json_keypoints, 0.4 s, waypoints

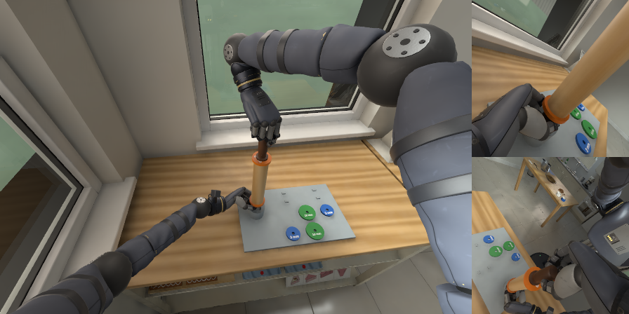R 534 -98 392, 0 0 -100, -87 -49 0, 11, tips 15 28 124, 21 63 126, 6 44 69, -10 40 61, -21 40 55. L 528 -109 75, -32 -89 -32, -94 34 -1, 4, tips 17 -33 124, 16 -59 125, 7 -45 63, -10 -43 56, -22 -42 51. Base. Camera 131 -4 726, 71 -3 -70, -5 -100 0
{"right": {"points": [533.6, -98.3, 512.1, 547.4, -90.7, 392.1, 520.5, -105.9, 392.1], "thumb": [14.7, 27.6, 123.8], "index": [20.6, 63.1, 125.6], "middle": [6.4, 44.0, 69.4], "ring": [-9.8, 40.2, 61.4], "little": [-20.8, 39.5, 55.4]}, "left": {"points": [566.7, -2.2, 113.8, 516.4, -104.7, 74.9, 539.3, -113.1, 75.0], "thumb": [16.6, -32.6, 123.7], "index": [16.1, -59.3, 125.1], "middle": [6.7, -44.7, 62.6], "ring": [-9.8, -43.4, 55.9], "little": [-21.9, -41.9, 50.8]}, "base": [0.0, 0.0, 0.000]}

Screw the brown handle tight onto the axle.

{"right": {"points": [533.8, -98.2, 512.0, 543.9, -98.4, 392.0, 523.9, -98.9, 392.0], "thumb": [20.0, 54.9, 113.7], "index": [19.8, 36.6, 114.4], "middle": [6.4, 44.1, 64.5], "ring": [-9.8, 41.2, 56.7], "little": [-21.2, 41.1, 52.1]}, "left": {"points": [566.9, -2.4, 113.0, 518.5, -105.7, 74.3, 537.2, -112.6, 74.5], "thumb": [15.5, -47.5, 118.7], "index": [17.6, -48.2, 121.2], "middle": [6.7, -44.8, 62.6], "ring": [-10.0, -42.9, 56.7], "little": [-21.6, -42.0, 50.9]}}
